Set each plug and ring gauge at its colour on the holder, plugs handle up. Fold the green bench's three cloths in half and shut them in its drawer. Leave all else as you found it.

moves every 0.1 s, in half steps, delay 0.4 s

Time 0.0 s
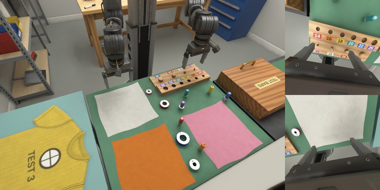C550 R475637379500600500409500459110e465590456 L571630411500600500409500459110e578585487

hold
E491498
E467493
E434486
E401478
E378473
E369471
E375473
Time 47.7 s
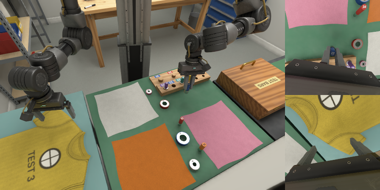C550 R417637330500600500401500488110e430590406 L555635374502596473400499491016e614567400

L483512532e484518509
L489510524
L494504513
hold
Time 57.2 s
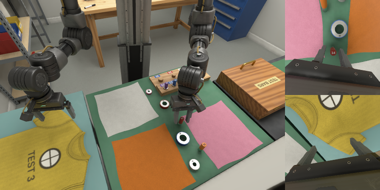C550 R417637330500600500401500488110e430590406 L546646332503596474401500489036e571589419

hold
L500500500500500500494
hold
L500500500500500500494
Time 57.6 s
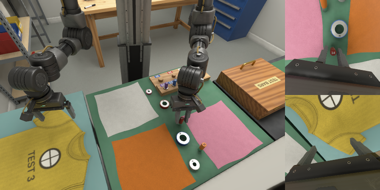C550 R417637330500600500401500488110e430590406 L546646332503596474401500489030e571589419

hold
hold
hold
L500498500500500500494
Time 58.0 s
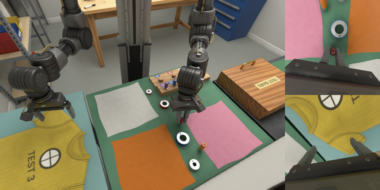C550 R417637330500600500401500488110e430590406 L546646332503596474401500489016e571589419

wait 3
Le511496491
L498500499e521494483
Le523492480
Le522492479
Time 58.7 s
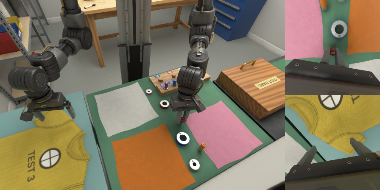C550 R417637330500600500401500488110e430590406 L546646332503597474401500489016e571589419

Le522492474
Le524490472
Le526488469
Le528484466
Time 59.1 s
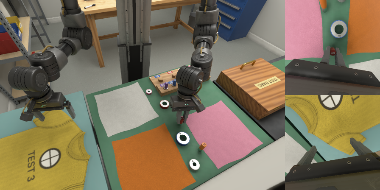C550 R417637330500600500401500488110e430590406 L545646332503596474401500489016e576588415

Le527482463
Le530480460
Le532478456
Le531474454
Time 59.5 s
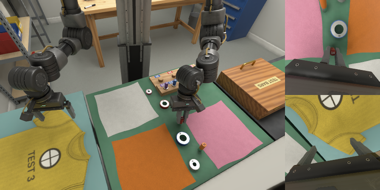C550 R417637330500600500401500488110e430590406 L546646332503596473401500489016e581586410

Le533470452
Le531466451
Le529462450
Le526460448
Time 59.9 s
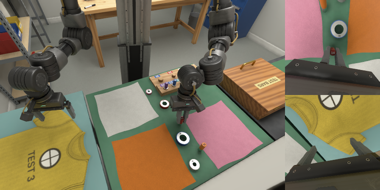C550 R417637330500600500401500488110e430590406 L546646332503596474401500489016e589580399

Le523458448
Le521456447
L499492502e516462455
L499478502e508478474
